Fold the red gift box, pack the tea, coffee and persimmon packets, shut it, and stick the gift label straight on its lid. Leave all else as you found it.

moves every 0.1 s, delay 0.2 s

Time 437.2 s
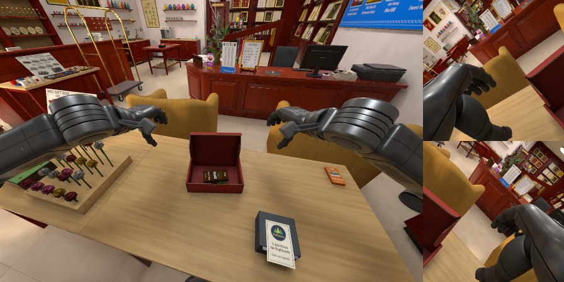C540 R553570339495593537488462592071t515504625i521590626m504589626r487590622l474588609e624571271 L459570342508593536480537409071t516496625i521411625m504411625r488410622l473408608e378561279 E502538

B501503550
B501504562
B500504567
B501504565
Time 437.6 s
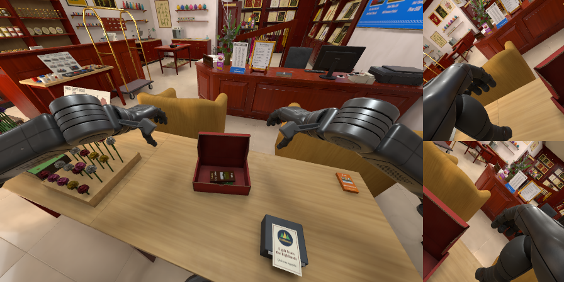C540 R553570339495593537488462592071t515504625i521590626m504589626r487590622l474588609e624571272 L459570343508593536480537409071t516496625i521411625m504411625r488410622l473408608e378561279 E502538

B501503556
B501502542
B500501523
hold
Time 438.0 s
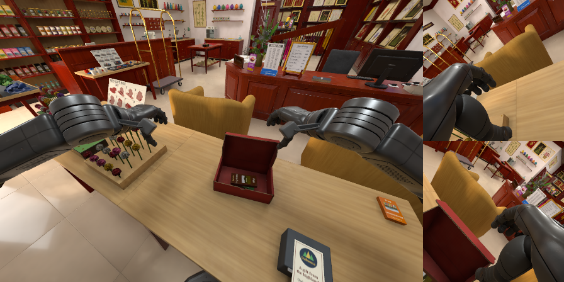C540 R553570339495593537488462592071t515504625i521590626m504589626r487590622l474588609e625571272 L459570343508593536480537409071t516496625i521411625m504411625r488410622l473408608e379561279 E502538

hold
hold
hold
hold
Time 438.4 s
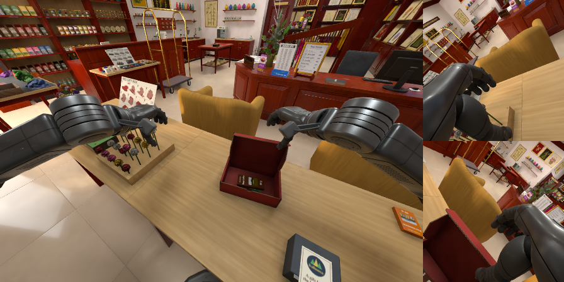C540 R553570339495593537488462592071t515504625i521590626m504589626r487590622l474588609e624571271 L459570342508593536480537409071t516496625i521411625m504411625r488410622l473408608e378561279 E502538

R516500495499508501500t500496500i500505500m500505500r501504500l499506498
R534501491498515503500t500490500i500510500m500510500r501510500l499512495
R545501488498520504500t500486499i500514499m500515500r500513500l500510496
R545501488498520504500t500489498i500511498m500512499r500509500l499512494
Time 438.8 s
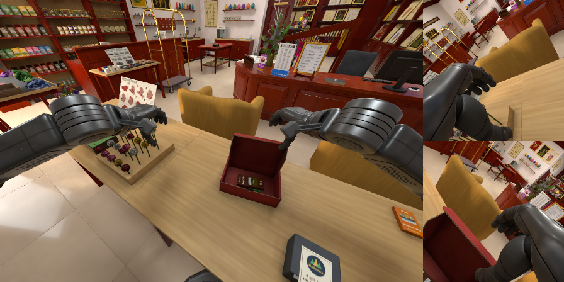C540 R557571337497593537494463593076t515501625i521593626m504592626r487593622l473591609e625571270 L459570342508593536480537409071t516496625i521411625m504411625r488410622l473408608e379561279 E502538

R545502488497521503500r500507500l499507497
R544502489497521503500l499505497
R544502490497521503500m500501500
R543501490497520503500
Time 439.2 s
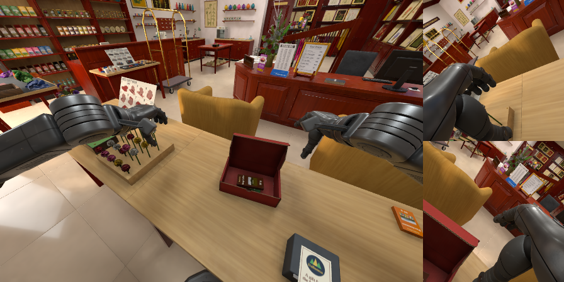C540 R575572333501594534521466592096t515489623i521603625m504606625r488606622l472603603e631569260 L459570343508593536480537409071t516496625i521411625m504411625r488410622l473408608e378561279 E502538

R544501489497520503500
R544502489497520503500
R544502489498520503500
R544502490498520504500
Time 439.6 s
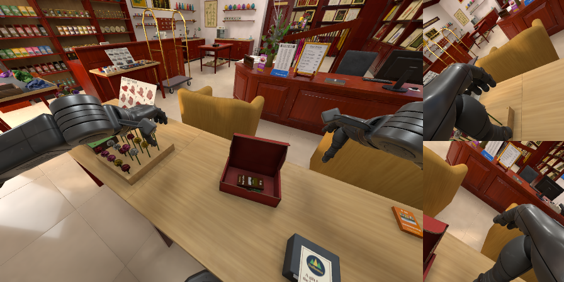C540 R592573329505595530547471583096t515488623i521602625m504607625r488607622l472604602e635566250 L459570343508593536480537409071t516496625i521411625m504411625r488410622l473408608e378561279 E502538

R543502490497520504500
R543501490497520503500
R544501489497520503500
R544502489498521503500
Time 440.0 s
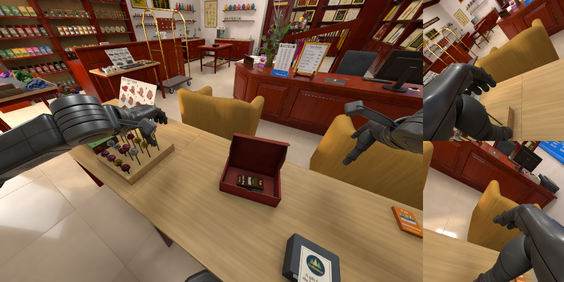C540 R609574325507597525569477568096t515488623i521602625m504607625r488607622l472604602e637562241 L459570343508593536480537409071t516496625i521411625m504411625r488410622l473408608e378561279 E502538

R545505489498521503500
R544508490497520503500
R544514490497520503500
R544518490497521503500
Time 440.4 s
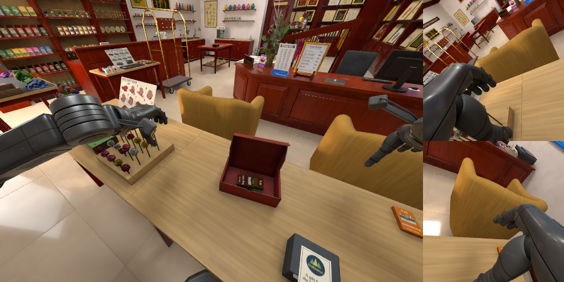C540 R627576320509598519587483547096t515488623i521602625m504607625r488607622l472604602e638559235 L459570343508593536480537409071t516496625i521411625m504411625r488410622l473408608e378561279 E502538

R544525489497520503500
R543529489497520503500
R543534489498520503500
R543537490498520503500
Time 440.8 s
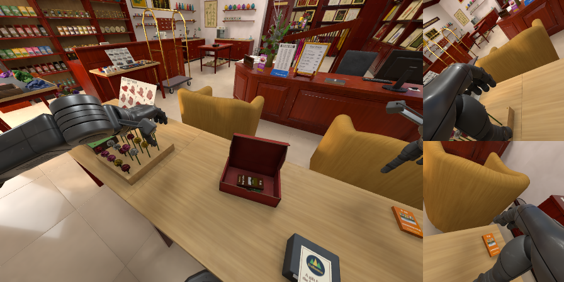C540 R645584315508599512597489522096t515488623i521602625m504607625r488607622l472604602e638557230 L459570343508593536480537409071t516496625i521411625m504411625r488410622l473408608e378561279 E502538

R543538490498520503500
R542538490497519503500
R542537490498519503500
R542538489498520503500
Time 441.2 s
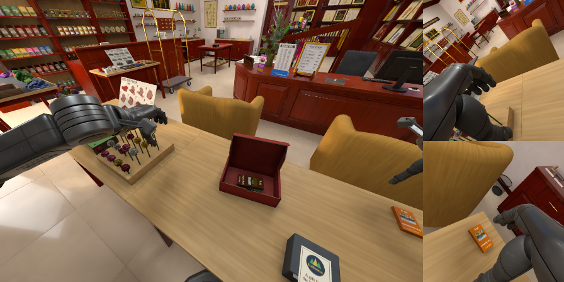C540 R662599311506600508600494495096t515488623i521602625m504607625r488607622l472604602e638557229 L459570343508593536480537409071t516496625i521411625m504411625r488410622l473408608e378561279 E502538

R542538489498520502500
R542538489497519502500e497517521
R542537490497519503500
R540534491498518503500
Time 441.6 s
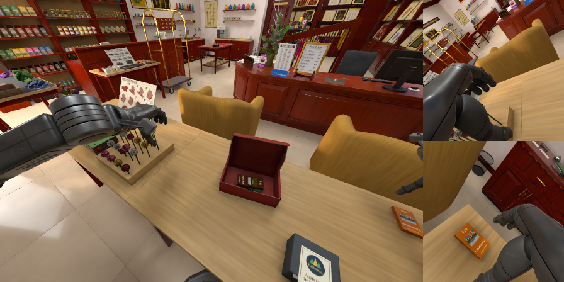C540 R679614306503600503595498469096t515488623i521602625m504607625r488607622l472604602e638562234 L458570343508593536480537409071t516496625i521411625m504411625r488410622l473408608e378561279 E502538

R525523494499512502500
R510509497
R500499500500501499500
hold
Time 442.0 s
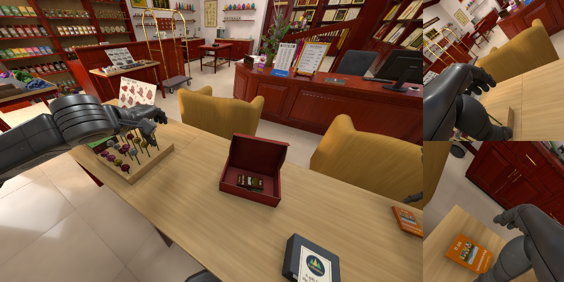C540 R692627303499600500587501451096t515488623i521602625m504607625r488607622l472604602e635570243 L458570342508593536480537409071t516496625i521411625m504411625r488410622l473408608e378561279 E502538

hold
hold
hold
R499517500t500508501i500498500m500496500r500497500l500498501
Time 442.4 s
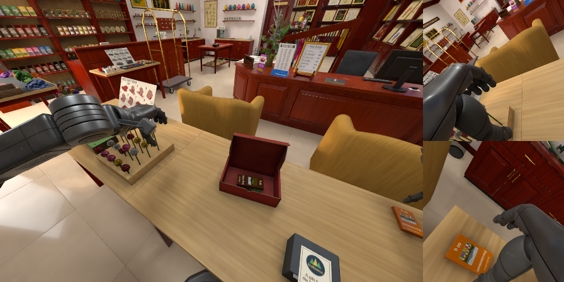C540 R692626303500600500587500450096t515488623i521602625m504607625r488607622l472604602e636570244 L458570343508593536480537409071t516496625i521411625m504411625r488410622l473408608e378561279 E502538

R498534500t500510501i500497500m500494500r500495500l500497502
R498542500t500509501m500494500
R499536500t500507501m500494501r500496500
R499530500t500507500m500494500r500496500
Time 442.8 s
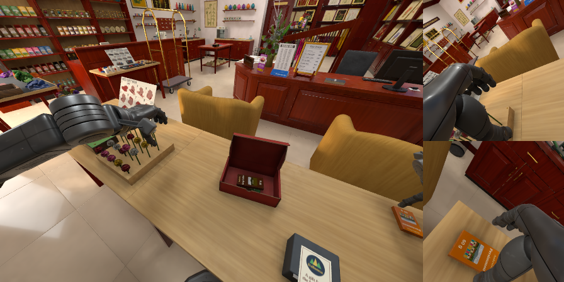C540 R692635303500600500587500450088t515496624i520597627m504602625r488603622l472602603e635572245 L458570343508593536480537409071t516496625i521411625m504411625r488410622l473408608e378561279 E502538

R499525500i501504498m500495500r500496500l500498501
R499514500t500505500i501508498m500495500r500496500
R499505499t500506500m500495500r500496500
Rt500506500i500507498m500495500r500496500
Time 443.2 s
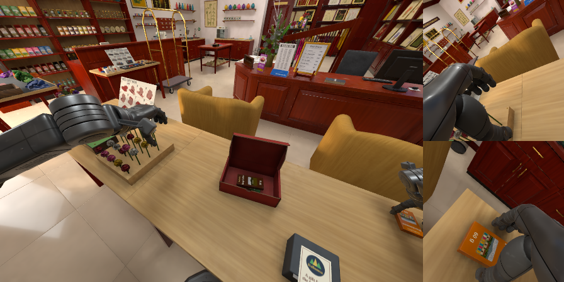C540 R692647303500600500587500450076t515504624i521595627m504595625r488598622l472600604e633578248 L458570342508593536480537409071t516496625i521411625m504411625r488410622l473408608e378561279 E502538

Rt500505500m500495500r500496500
Rt500504500m500495500r500496500
Rt500504500m500495500r500496500l500503499
Rm500495500r500496500
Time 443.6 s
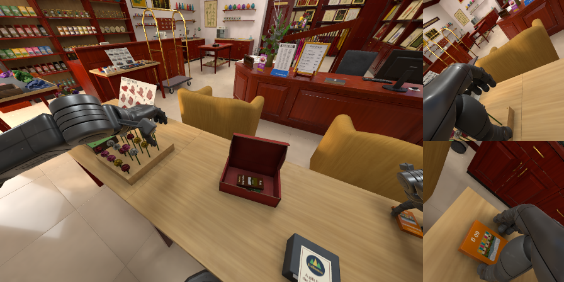C540 R692648303500600500587500450071t515510624i521603625m504589625r488593622l472600605e633578248 L458570343508593536480537409071t516496625i521411625m504411625r488410622l473408608e378561279 E502538

Rt500503500m500495500r500495500
Rt500503500m500495500r500495500
Rm500495500r500495500
Rt500501500i500499500m500499500r500501500l500499500
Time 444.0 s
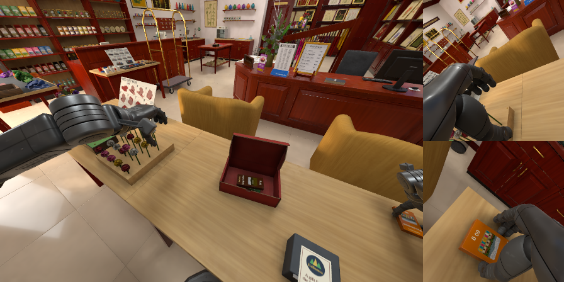C540 R692648303500600500587500450065t515513624i521603625m504583625r488588622l472601604e633578248 L458570342508593536480537409071t516496625i521411625m504411625r488410622l473408608e378561279 E502538

Rt501509499i500495501m500498499
Rt501517498i500491502m500496499l500498501
Rt501519497i500493501m500495499l499498501
Ri500496501m501491499l499498501
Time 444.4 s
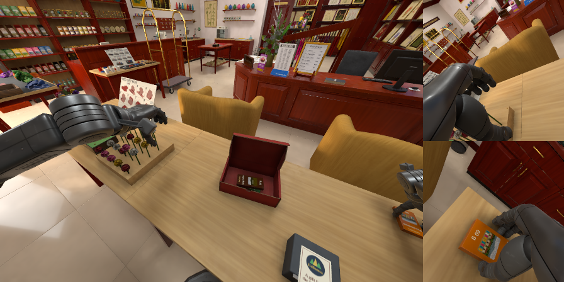C540 R692648303500600500587500450059t515516624i521597627m504583625r488587622l473597606e633578248 L458570342508593536480537409071t516496625i521411625m504411625r488410622l473408608e378561279 E502538

Rt499512498m501487498r500499500
Rt499512498m501486498l500498501
Rr500498500l500498501
Ri500499500
